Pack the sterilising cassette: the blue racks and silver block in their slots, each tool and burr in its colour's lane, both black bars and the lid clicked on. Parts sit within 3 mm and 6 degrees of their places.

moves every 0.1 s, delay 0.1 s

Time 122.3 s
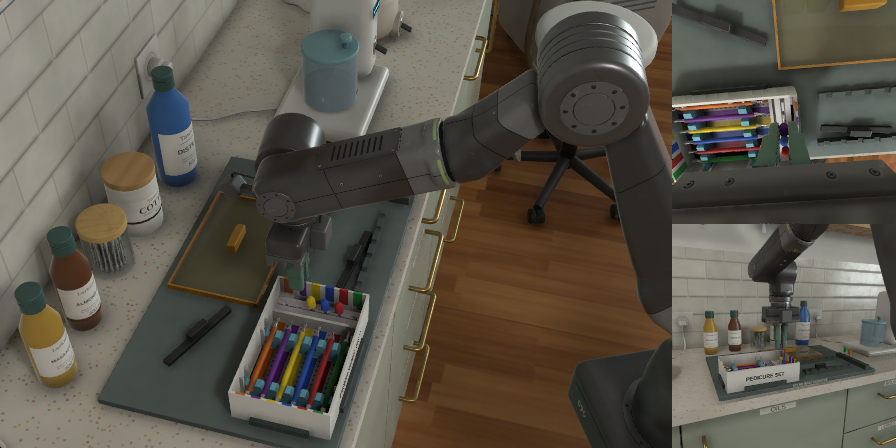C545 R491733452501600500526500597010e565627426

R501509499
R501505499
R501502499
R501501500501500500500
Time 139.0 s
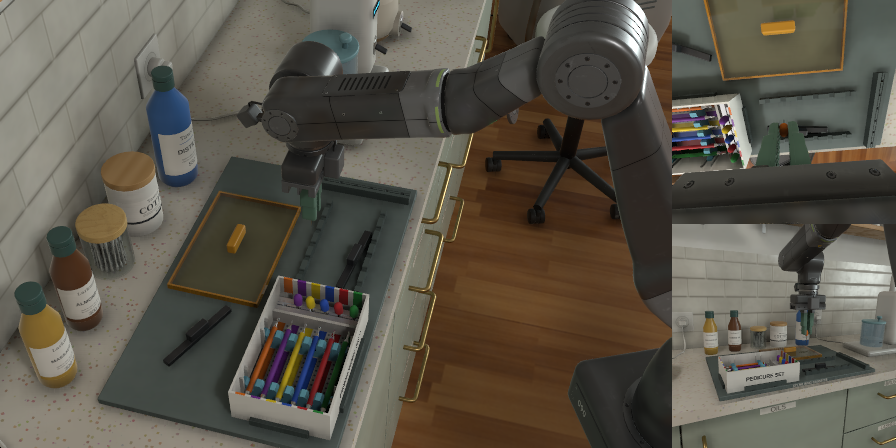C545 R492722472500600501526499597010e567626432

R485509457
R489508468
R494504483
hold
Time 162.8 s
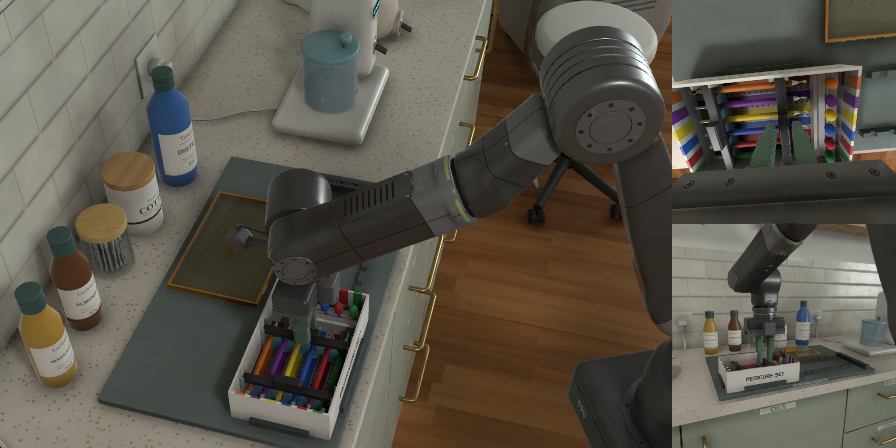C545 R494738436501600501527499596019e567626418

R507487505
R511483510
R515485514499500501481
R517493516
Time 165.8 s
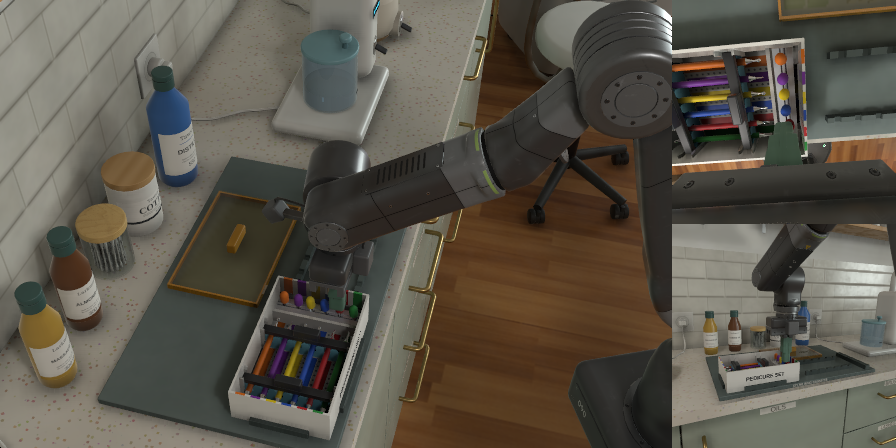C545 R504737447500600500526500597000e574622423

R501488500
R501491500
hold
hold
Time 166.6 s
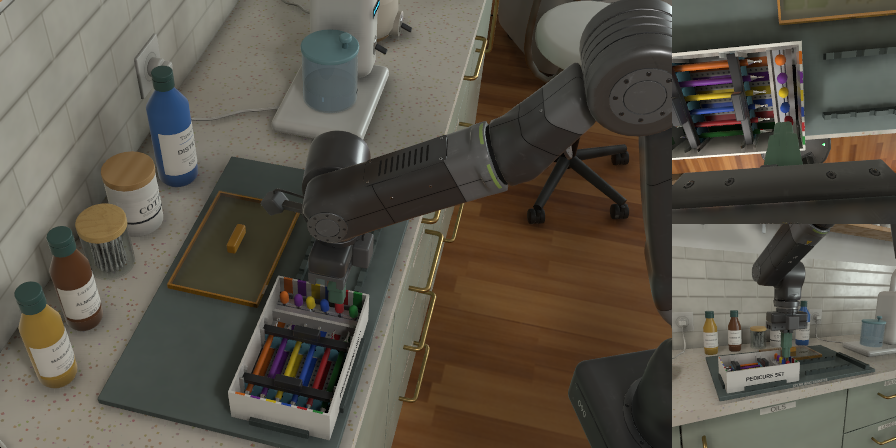C545 R503733447500600500526500597000e575621423

R489503500
R493503500
R498501500
hold
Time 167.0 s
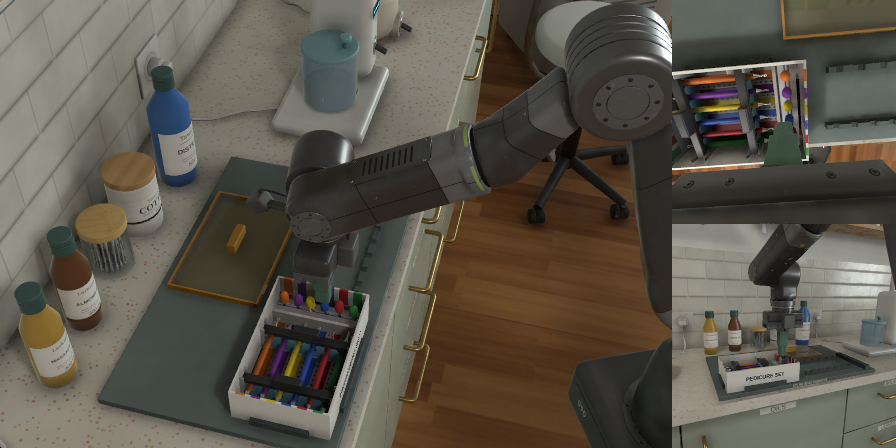C545 R499733447500600500526500597000e572623423

hold
R501504499
R501508499
R501508500
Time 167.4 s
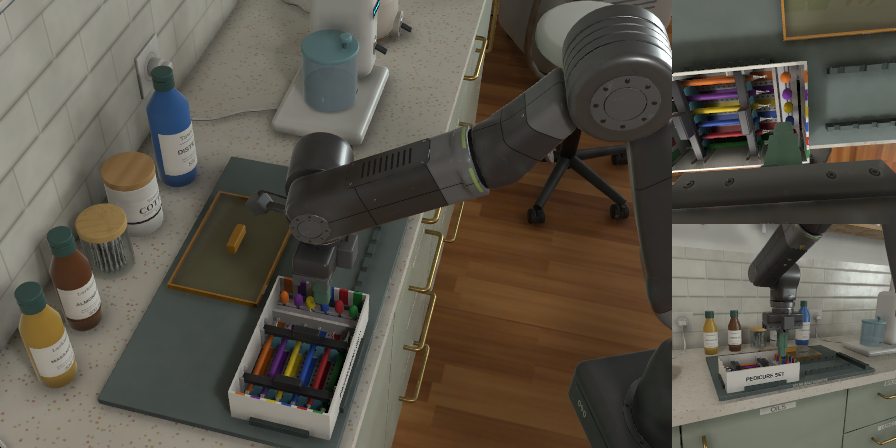C545 R499735447500600500526500597000e571623423

R501504500500500501500
R501502500
hold
R501500500
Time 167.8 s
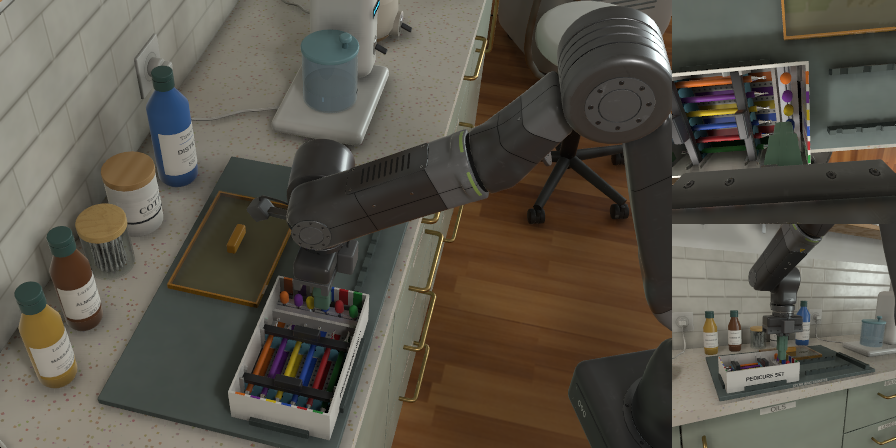C545 R499737447500600500526500597000e570623423

R501500501
R502500501
R502500502
hold
R501500501
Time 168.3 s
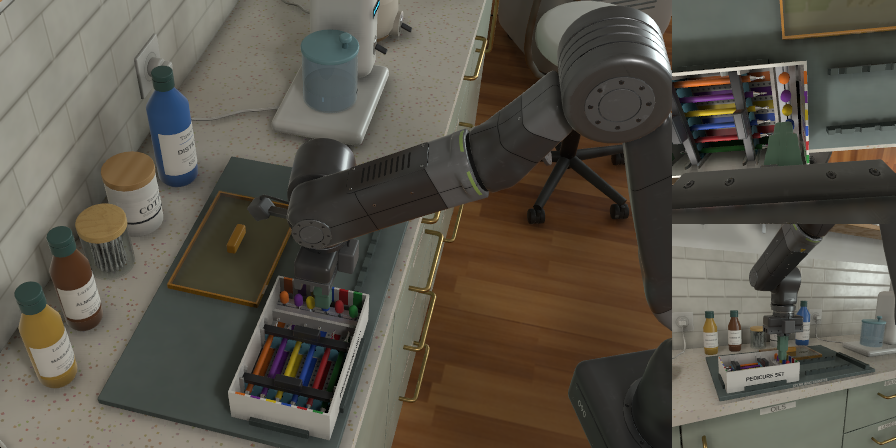C545 R499737448500600500526500597000e570623424

hold
hold
R501499500
R501497500
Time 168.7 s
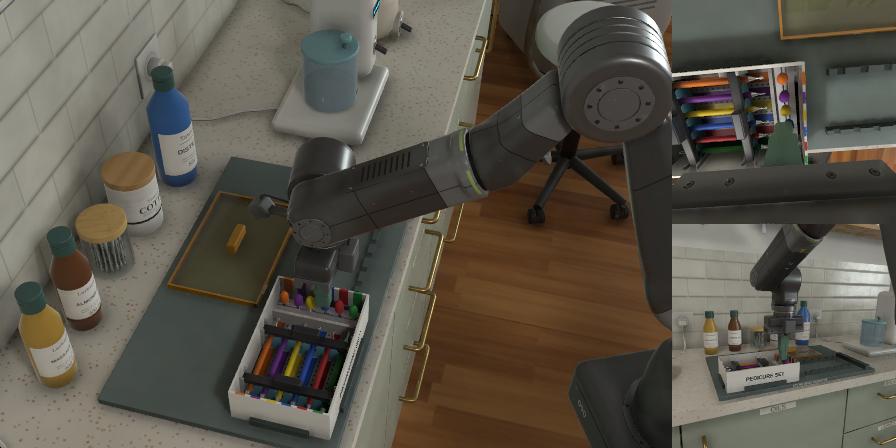C545 R499737448500600500526500597000e570623424

R501492500
R501488500
R501491500
R502496499
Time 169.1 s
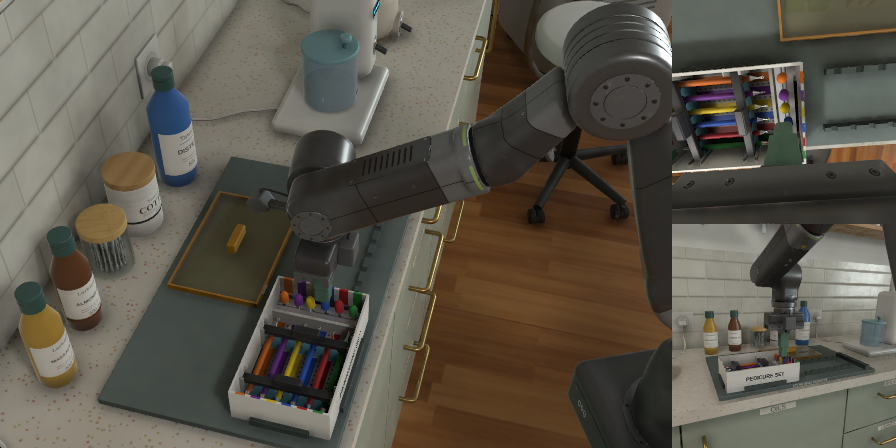C545 R499734449499600500526500597000e572623424

R502499499
hold
R500499500
R497496500
R493494500
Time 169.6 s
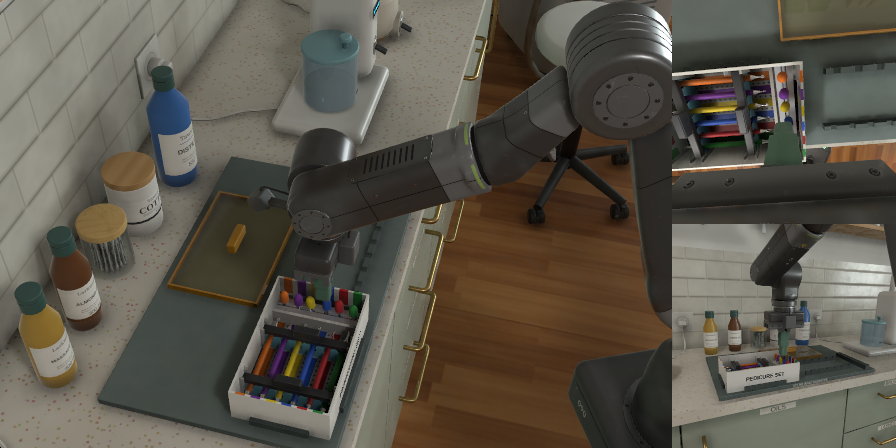C545 R499733448500600500526500597000e572623424

R489498500
R488503501500500499500
R493504500
R498501500500500500500
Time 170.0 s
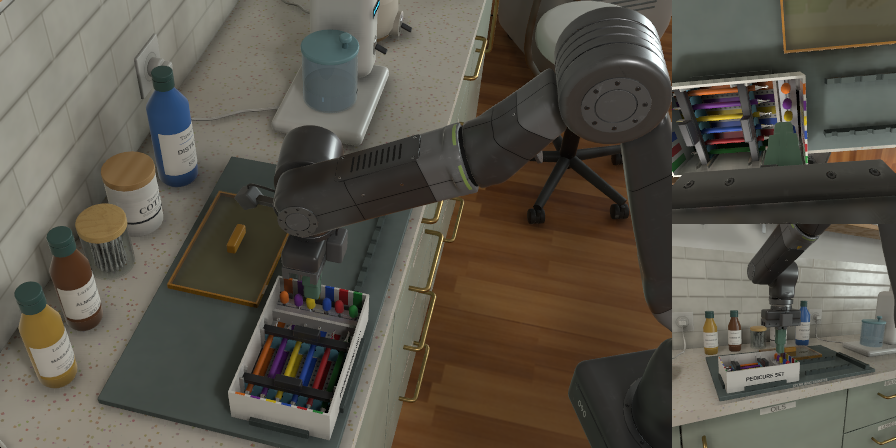C545 R494733449501600500526500597000e568625424

hold
hold
R501504499
R501509499500500501500
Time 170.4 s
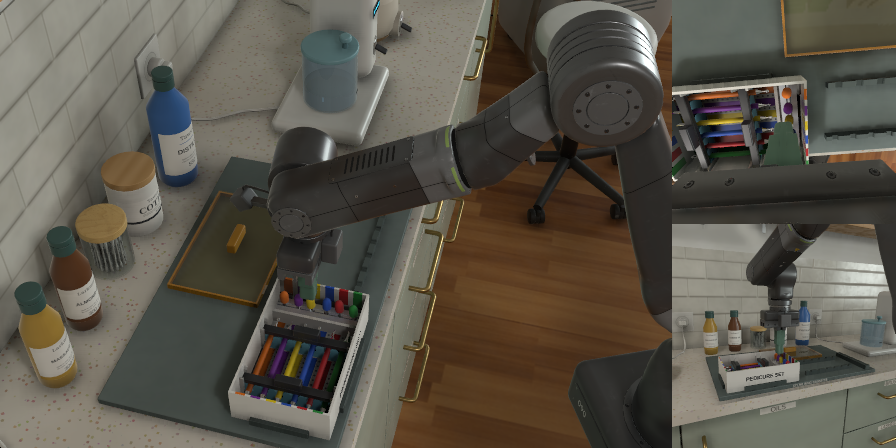C545 R494734449500600500526500597000e568625424

R501508499
R501504499
R501502500
hold
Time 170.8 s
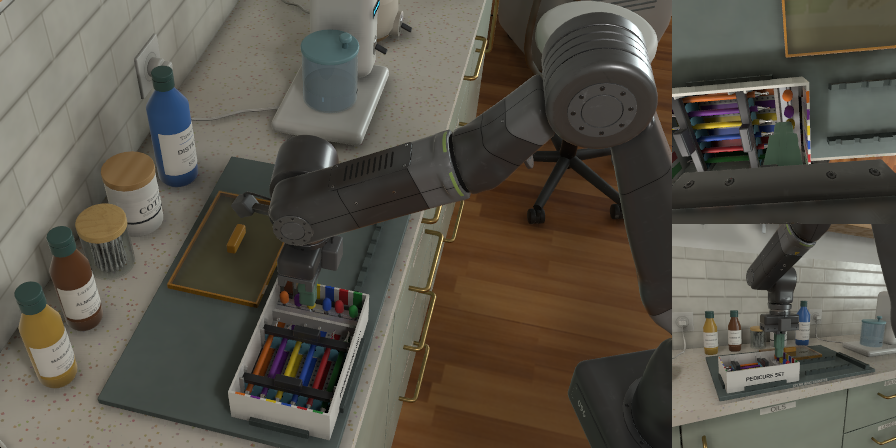C545 R494737448500600500526500597000e567626424

R502500500
R502500501
hold
R501500502
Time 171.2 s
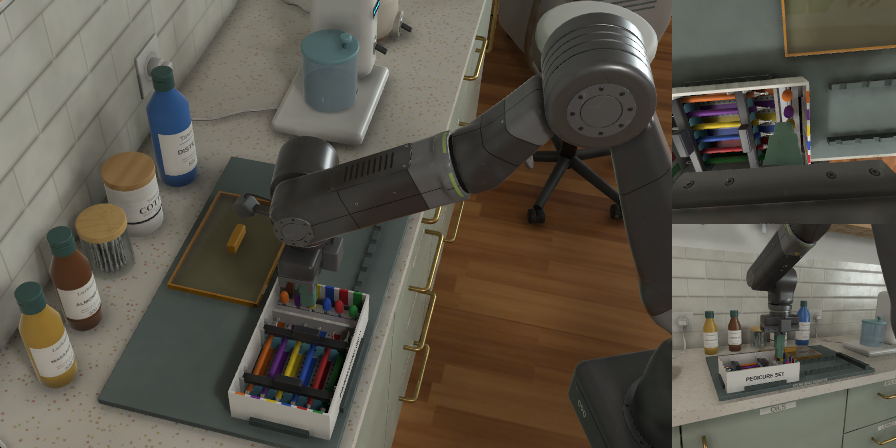C545 R494737449500600500526500597000e567626424

hold
R502500501
hold
hold
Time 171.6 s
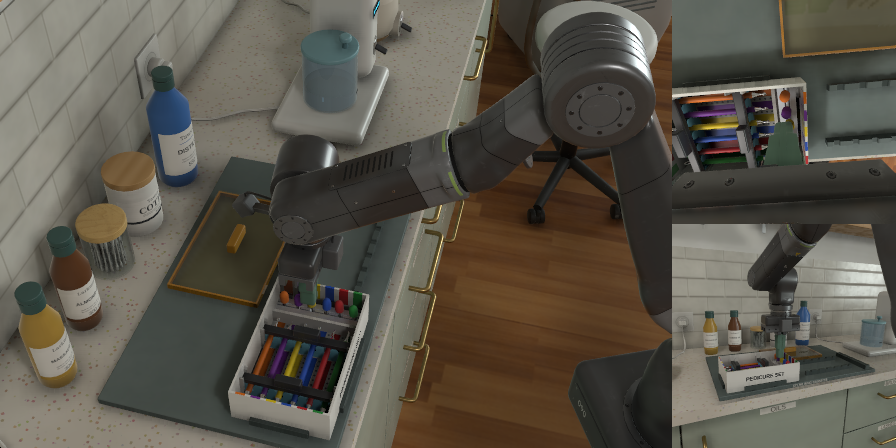C545 R494737450500600500526500597000e567626425

R501499500
R501497500
R501492500
R501488500
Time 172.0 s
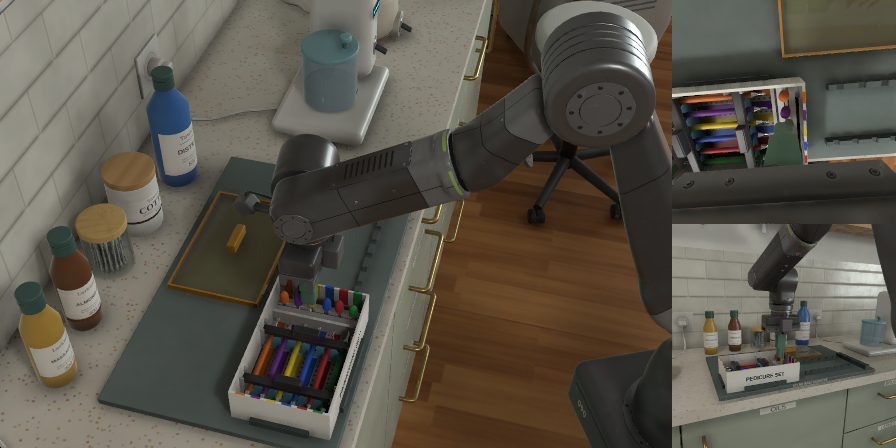C545 R494736450500600500526500597000e568625424

R501491499
R501496499
hold
hold
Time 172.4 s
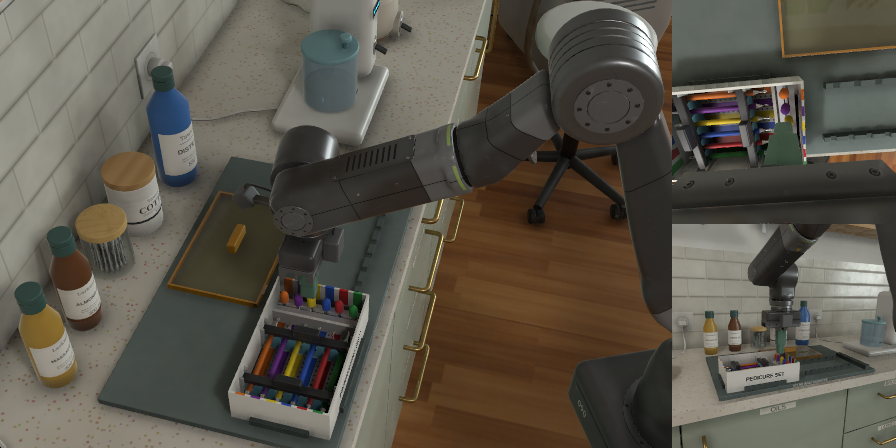C545 R494734450500600500526500597000e568625424

hold
R493493510500500500526
R484489521500498500500
R480490526500488500500
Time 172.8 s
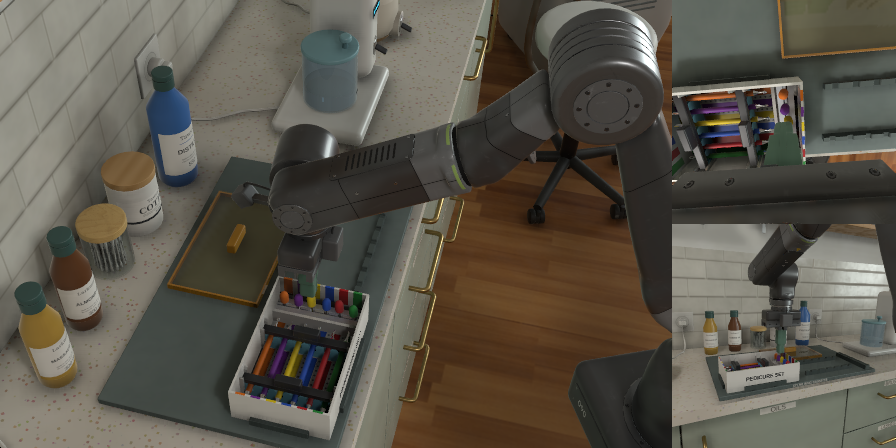C545 R492732452500600500526500597000e566626426

R482494524500477500500
R485497520500470500500
R488499517501468500500
R488501515501467501500
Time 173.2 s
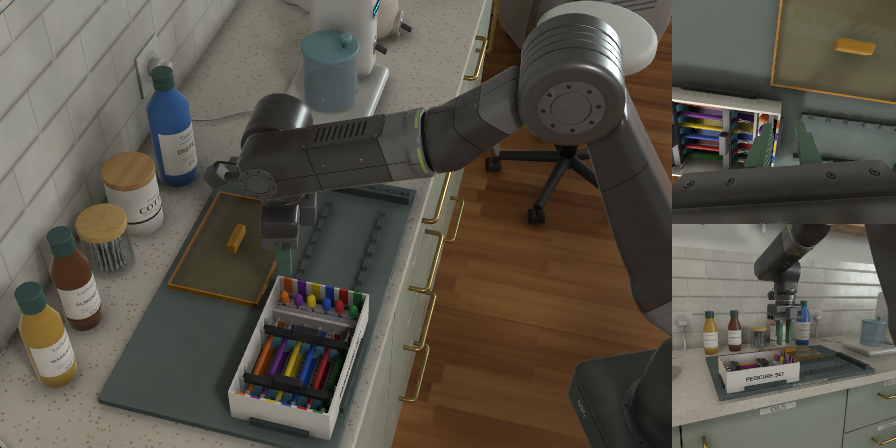C545 R485730461500600499497501600026e562630430

R488501515500466501500
R488502516500466500500
R487502517500466500500
R486504518500467500500
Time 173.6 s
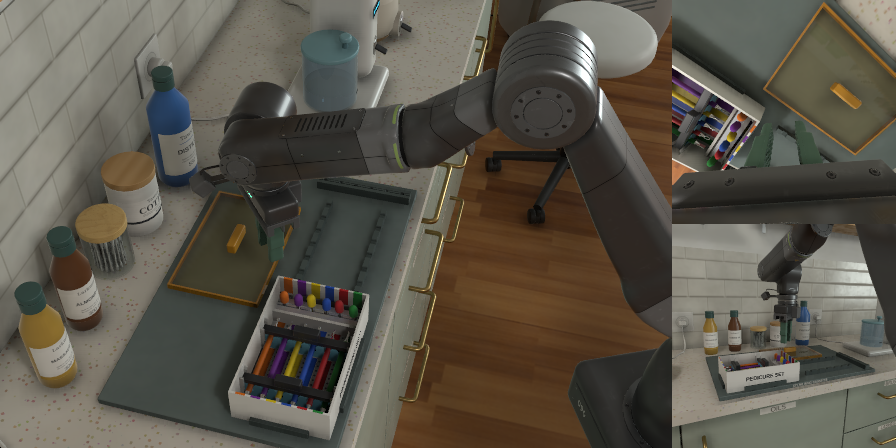C545 R479731469500600500445500583026e555635435

R484506520500467500500
R482510524500466500500
R480513527500468501500
R480514525500474501500
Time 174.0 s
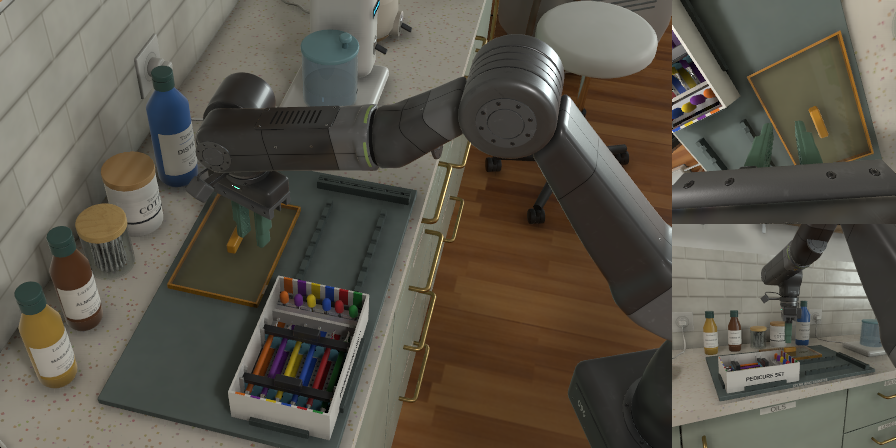C545 R472734477501600499415501552026e549642439

R483513520501482501500
R491507512501491500500
hold
hold
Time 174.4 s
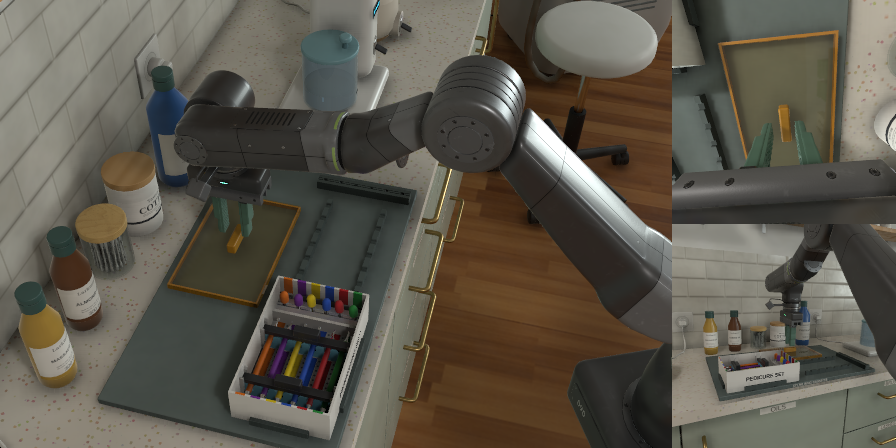C545 R465739486501600500404501526026e542652444

hold
R501500499
hold
R501503499500500501500
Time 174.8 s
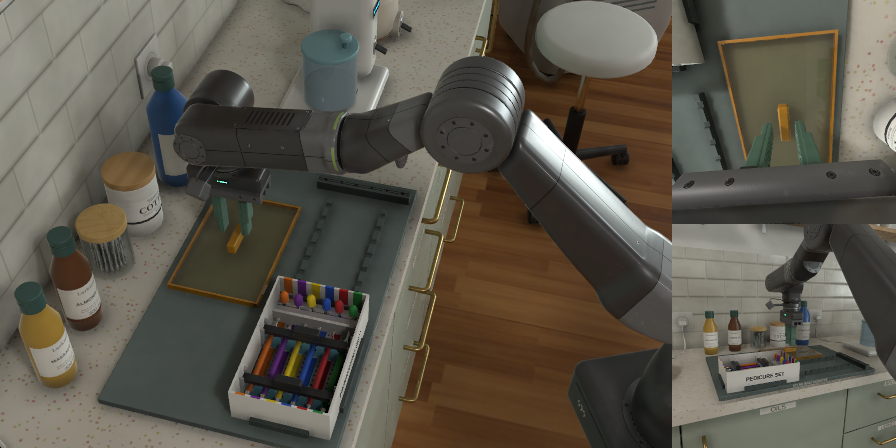C545 R465739486501600500404501527026e542651444

R501509500
R501513500
R501514500
R501510499
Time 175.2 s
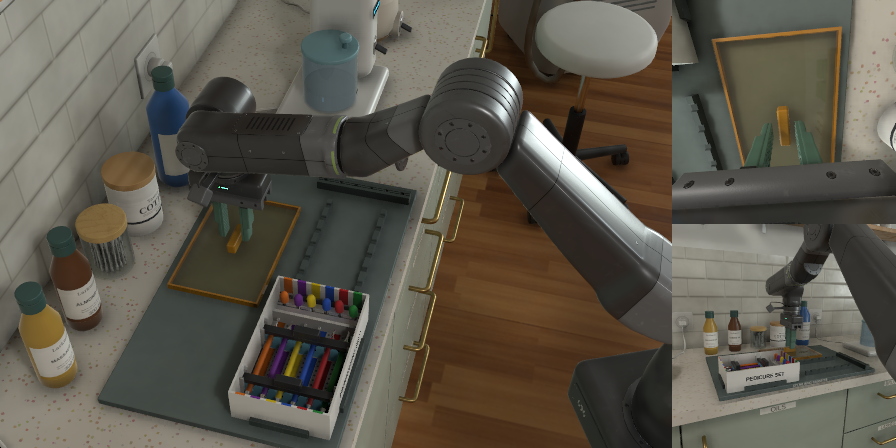C545 R465743486500600500404500526026e542652444

R502506499
R501503499
hold
R501499500
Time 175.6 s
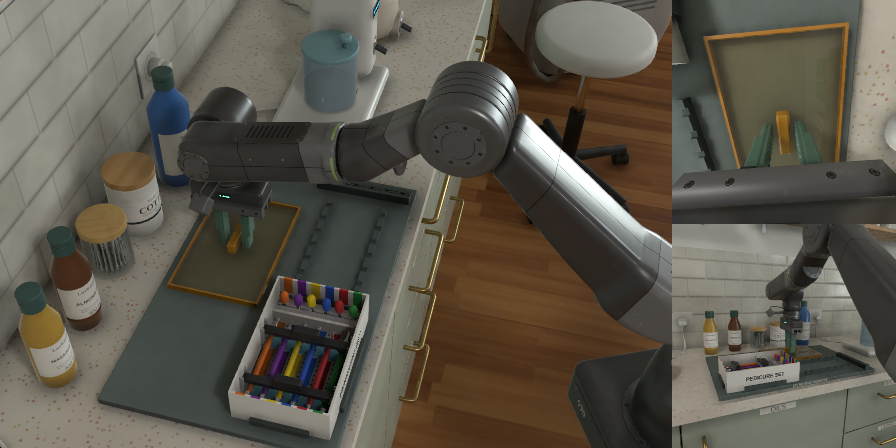C545 R465746486500600500404500526026e541654445

hold
R501499499500500501474
R501499499
hold
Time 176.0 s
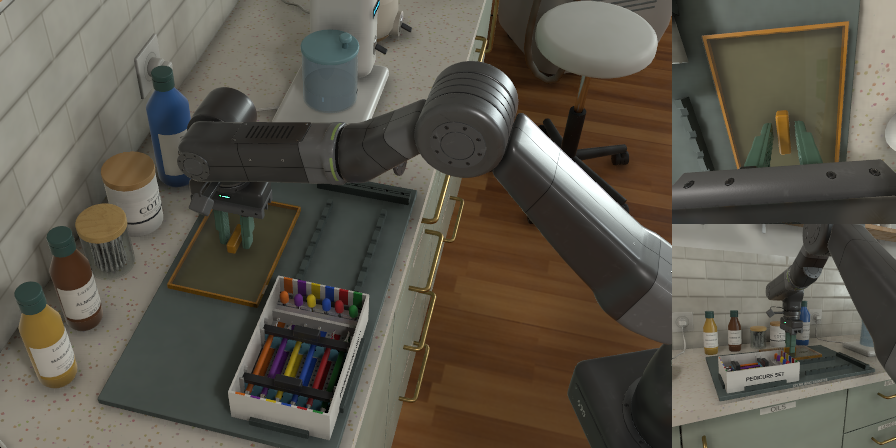C545 R465746486499600500404499526026e541653445

hold
hold
hold
hold
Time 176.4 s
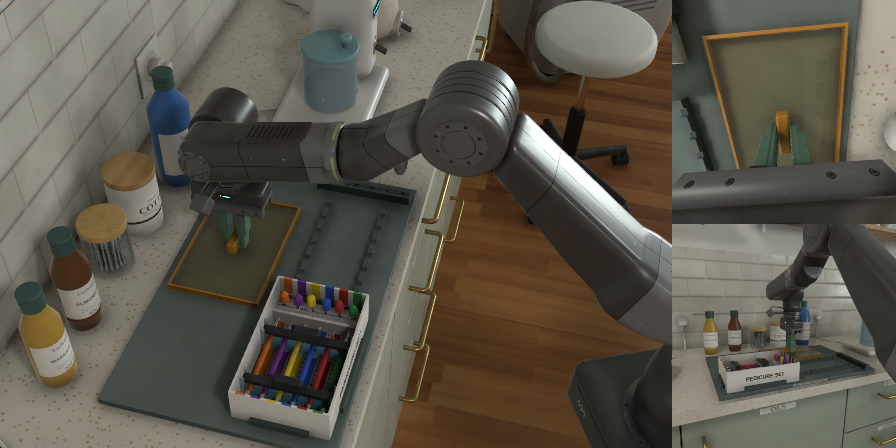C545 R465746486499600500404499526013e541653445

hold
R501486499
R502472499
R503458497
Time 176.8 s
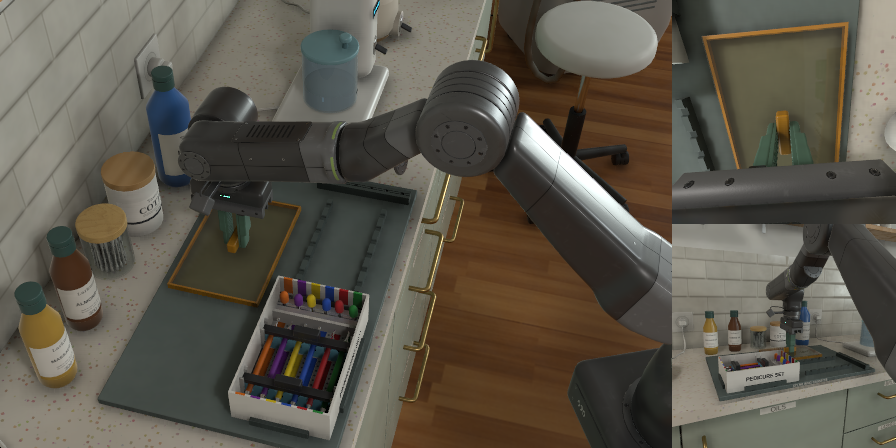C545 R465743486499600500404499527013e543651444

R504454493
R510462481
R516476468
R521489457
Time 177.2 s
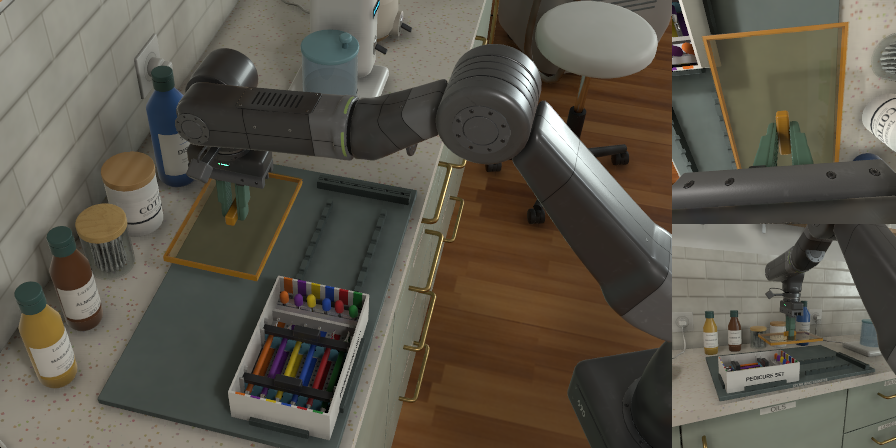C545 R468727481499600500404499527013e550642439

R524496452
R526500450
R526500450
R525501450499499499500
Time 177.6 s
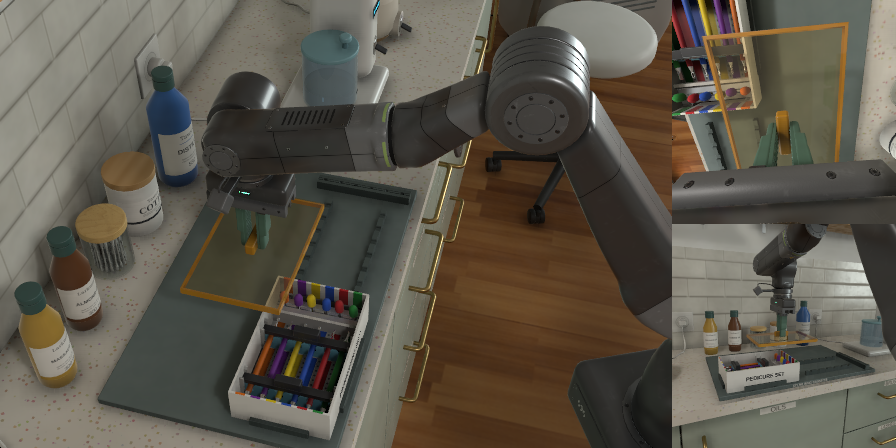C545 R478726461499600500404499526013e560631428

R525502450
R525505451
R524507454
R519508462
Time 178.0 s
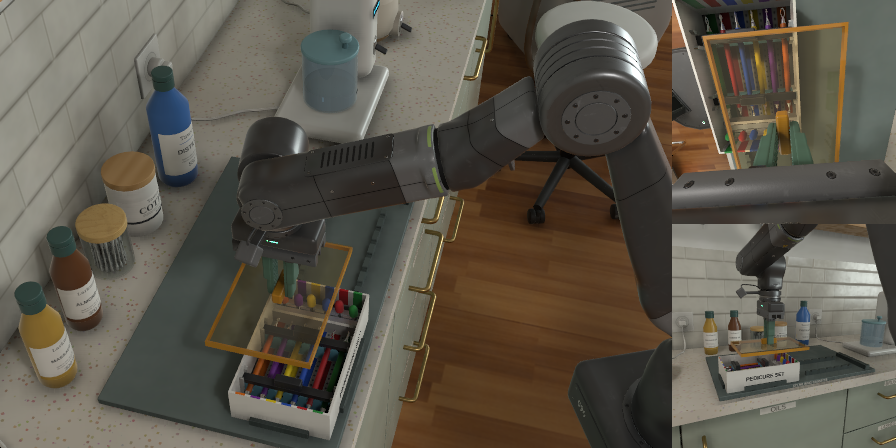C545 R488728440500600500403500526013e568625419

R514506473
R508503486
hold
R501499500
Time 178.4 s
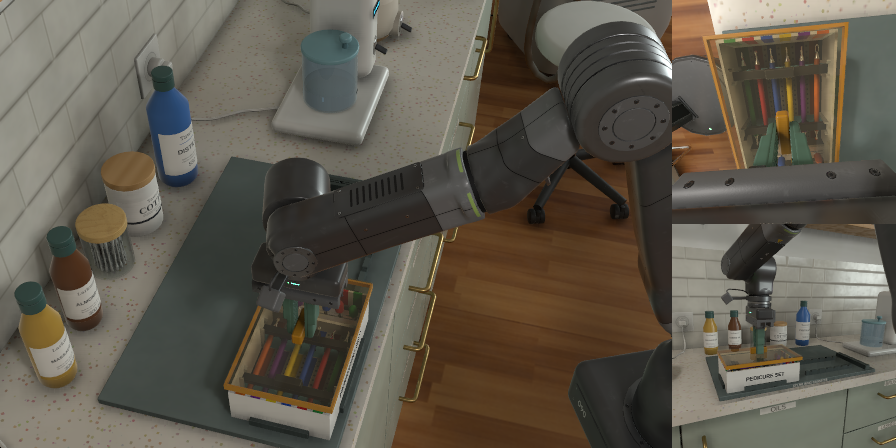C545 R493731430500600499403500526013e571623416

hold
R501499500
R500502500500500501500
R500504500
R500505500
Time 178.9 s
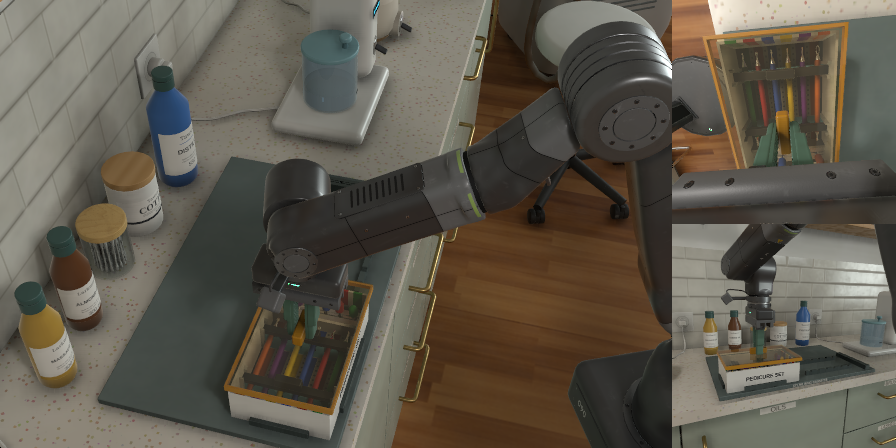C545 R493731430499600499403499526013e570623416

R501505500
R501505500
R501505500
R501503500
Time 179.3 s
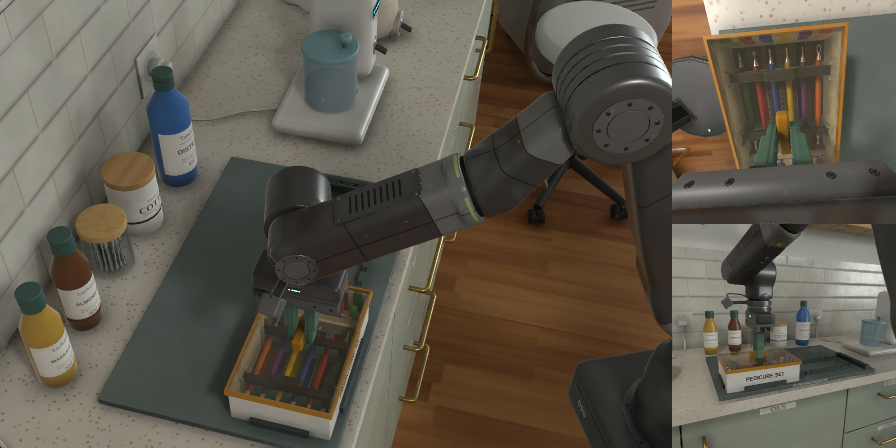C545 R492734430499600499403500526013e569624416

hold
hold
R501504500
R501508500
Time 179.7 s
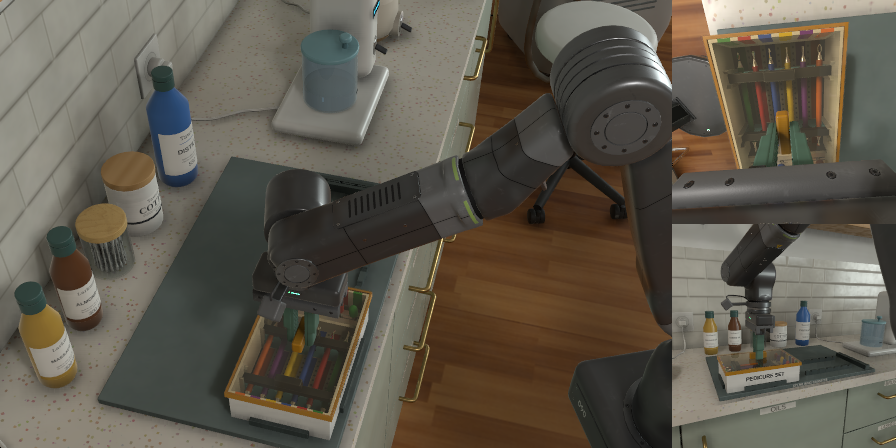C545 R492734430499600500403499526013e569624416

R501512500
R501515500
R501516500
hold
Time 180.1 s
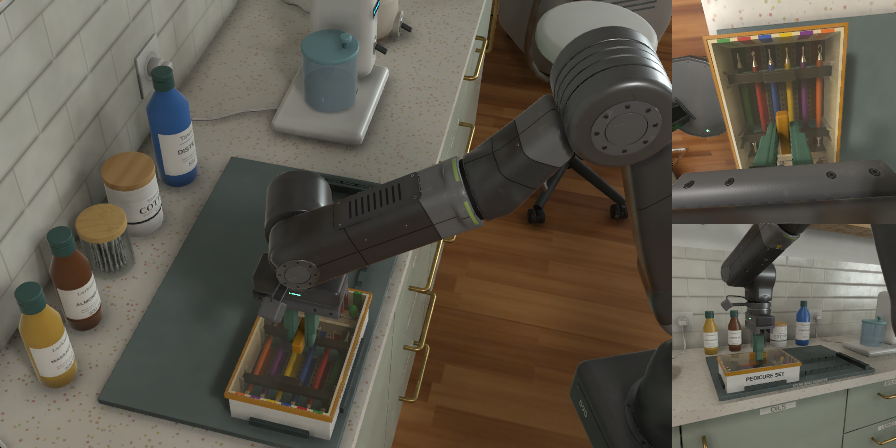C545 R492735430499600500403499526013e568625416

R501517500
R501516500
R501511500
R501505500
R501502500
R501500500
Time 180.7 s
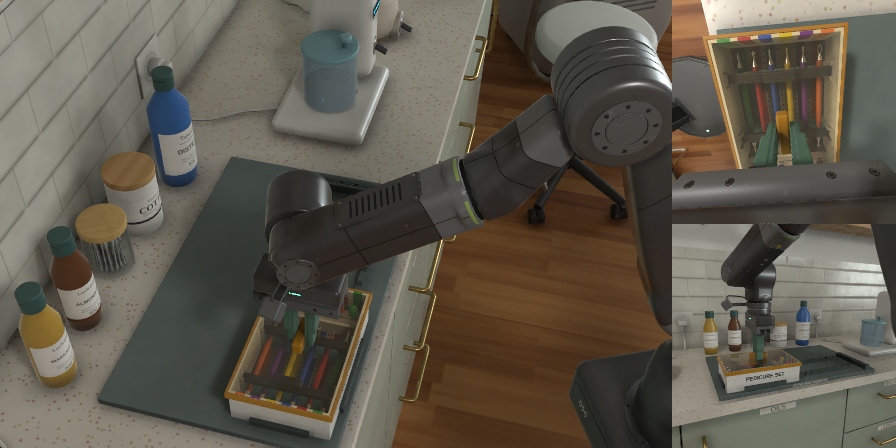C545 R492735430499600499403499526013e569624416

R501499500
hold
hold
R501499500500500500511
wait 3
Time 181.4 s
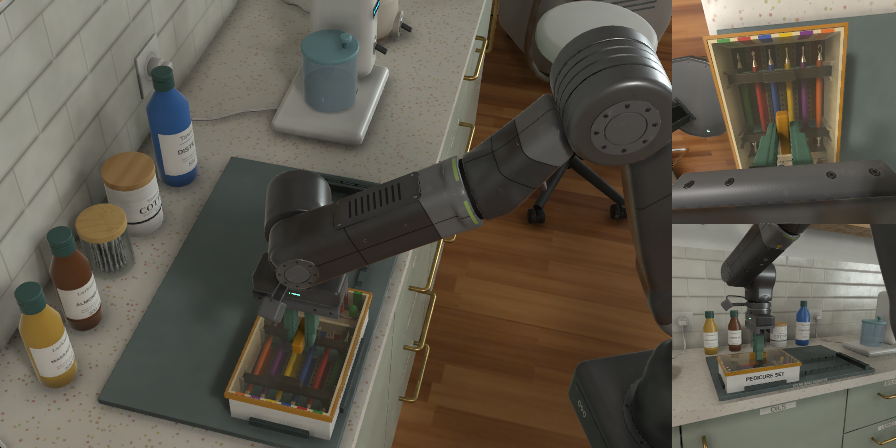C545 R492735430499600499403499526013e569624416

hold
hold
R501492500
R501477500
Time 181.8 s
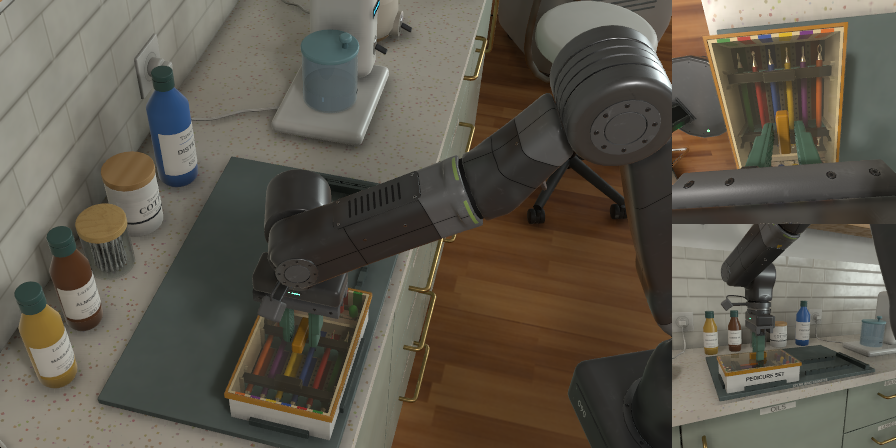C545 R492733430499600499403499526024e569624416

R505461500
R513451499
R523449499500500500536
R533453498
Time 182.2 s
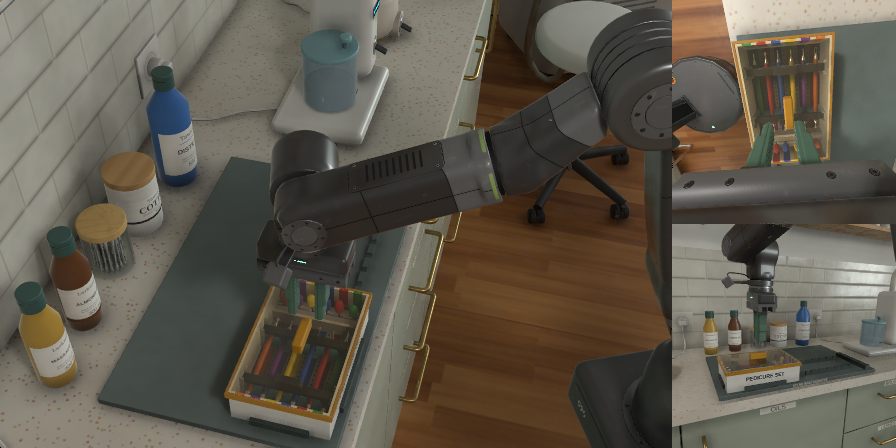C545 R497715430499600499403499526024e581618416

R536462498
R530473498
R519484499
R509493499
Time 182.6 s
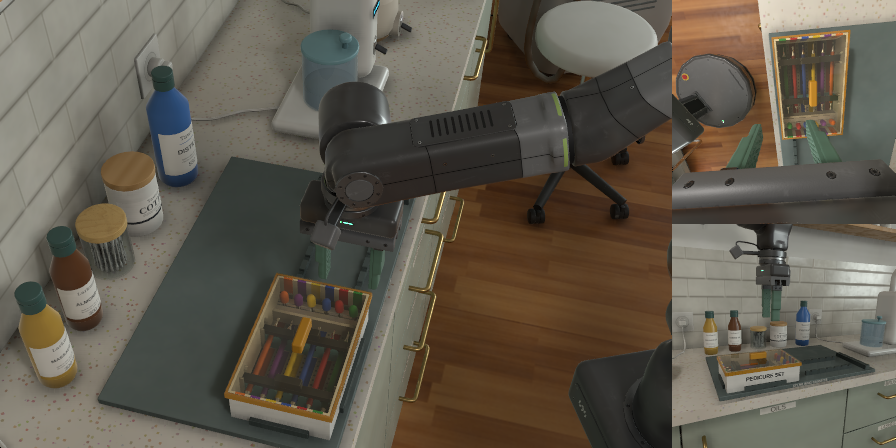C545 R509702430499600499403499526060e596613417

hold
hold
hold
hold
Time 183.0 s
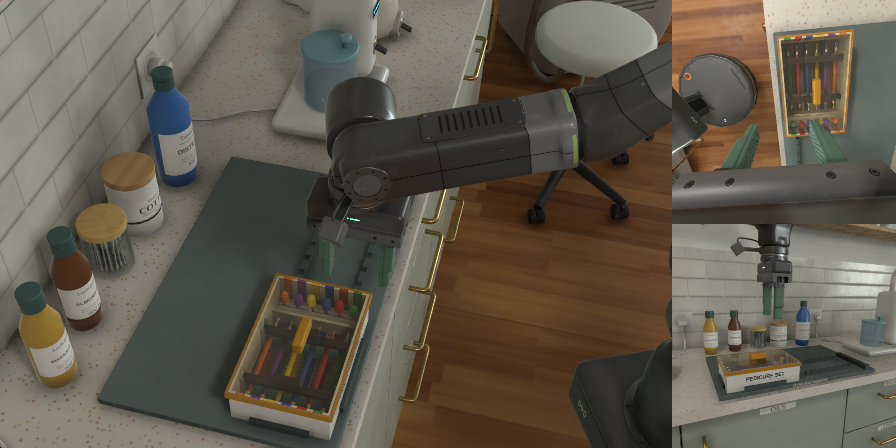C545 R510702430499600499403499526060e597612417

hold
hold
hold
hold
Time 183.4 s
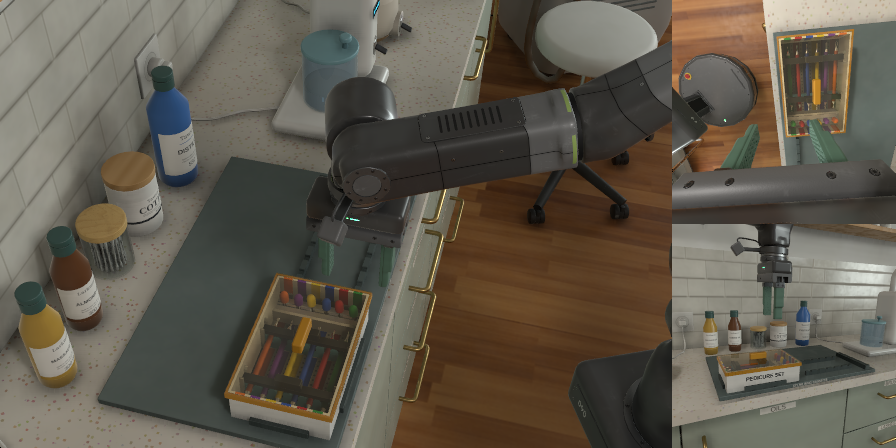C545 R510702430499600499403499526060e597613417

hold
hold
hold
hold
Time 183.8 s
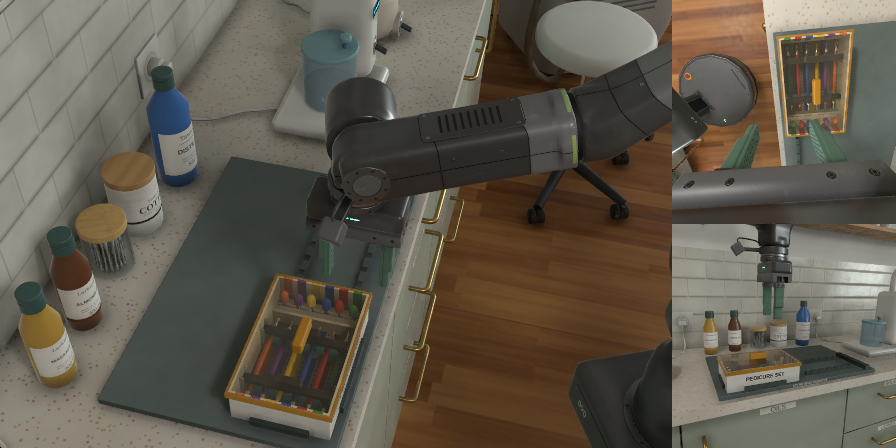C545 R510702430499600499403499526060e597613417

done
